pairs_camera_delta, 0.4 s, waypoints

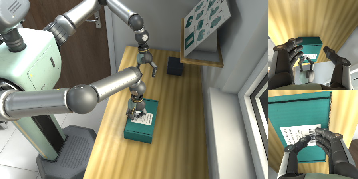R 11 144 1075, -2 65 76, -98 -17 12, 11, tips 0 -15 144, 23 14 147, 0 14 147, -23 14 147. L 74 -88 1145, 14 84 53, 97 0 -26, 59, tips 0 39 145, 23 -38 147, 0 -38 146, -23 -38 147. Base. Camera 1810, 1 -65 -76

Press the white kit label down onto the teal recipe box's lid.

R: position x=+0 y=-3 z=-3 rotation rx=+0.0 ry=-0.1 rz=+0.0 grip=+1 thumb thumb_x=+0 thumb_y=+0 thumb_z=+1 index index_x=+0 index_y=+0 index_z=+0 middle middle_x=+0 middle_y=+1 middle_z=+0 ring ring_x=+0 ring_y=+0 ring_z=+0 | L: position x=+0 y=+0 z=+0 grip=+1 thumb thumb_x=+0 thumb_y=+0 thumb_z=+0 index index_x=+0 index_y=+0 index_z=+0 middle middle_x=+0 middle_y=+0 middle_z=+0 ring ring_x=+0 ring_y=+0 ring_z=+0
